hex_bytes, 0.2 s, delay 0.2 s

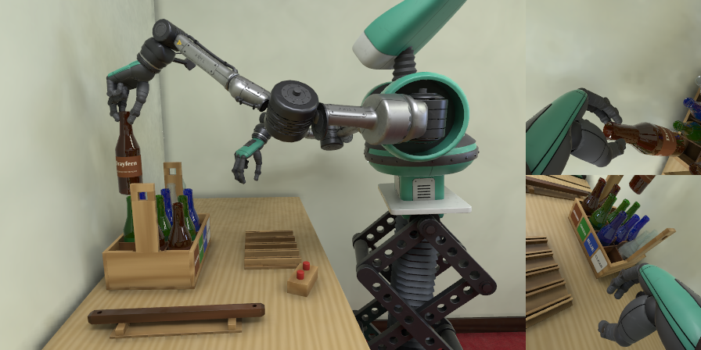R -49 264 1153, 0 100 0, -80 0 -60, 42, tips 15 18 124, 24 75 125, 6 75 125, -10 40 66, -22 39 59. L -331 40 840, -21 96 -20, 88 10 -46, 20, tips 15 -28 124, 25 -64 125, 7 -63 125, -10 -43 56, -22 -42 51. Base. Camera 1238, 0 21 98, 100 1 0

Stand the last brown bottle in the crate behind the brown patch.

80080080080080080090D80080080080080080080080080080080080080080080082481F9A47D87FF79CF23800800800800800800800800800800800800800800800800800800
